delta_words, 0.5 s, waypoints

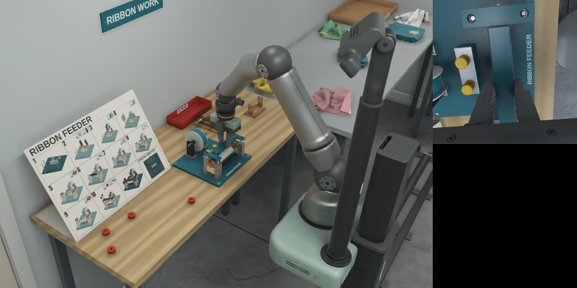R 44 1057 1487, 0 100 0, 82 0 -58, 21. Base. Camera 1174, 1 58 81, 100 -1 0

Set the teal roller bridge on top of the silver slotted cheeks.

R down 19 near 1 close 8 B500500500
